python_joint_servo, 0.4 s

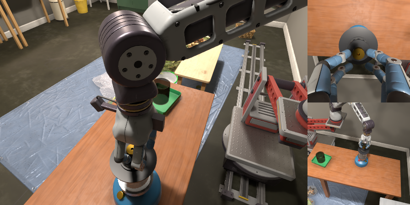R joints 48 44 63 -1 73 128, 767 -520 974, -1 -1 -100, -100 -7 1, 34, tips 18 -25 147, 18 25 146, -18 23 146, -18 -23 146. Torso joints 339. Camera 956 -406 1337, -67 -28 -69, -40 92 1
arm.servo_j([0.841, 0.771, 1.093, -0.010, 1.278, 2.231])
arm.gripper.move(0.034)
arm.move_thumb(0.018, -0.025, 0.147)
arm.move_index(0.018, 0.025, 0.146)
arm.move_middle(-0.018, 0.023, 0.146)
arm.move_ring(-0.018, -0.023, 0.146)
torso.move(0.339)

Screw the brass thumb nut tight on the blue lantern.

arm.servo_j([0.867, 0.765, 1.103, -0.007, 1.277, 1.216])
arm.gripper.move(0.033)
arm.move_thumb(0.018, -0.024, 0.147)
arm.move_index(0.018, 0.024, 0.147)
arm.move_middle(-0.018, 0.024, 0.146)
arm.move_ring(-0.018, -0.024, 0.147)
